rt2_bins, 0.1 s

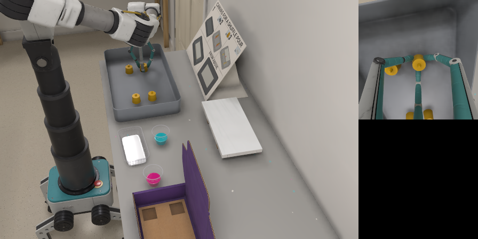R 375 269 20, 4 5 -100, 80 -60 0, 29, tips 0 -19 199, 18 11 199, -19 11 199. Base. Camera 261 -1229 1044, 14 73 -67, 98 -19 0

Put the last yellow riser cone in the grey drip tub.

0 128 128 128 128 128 128 235 128 123 129 135 132 130 121 132 130 128 128 128
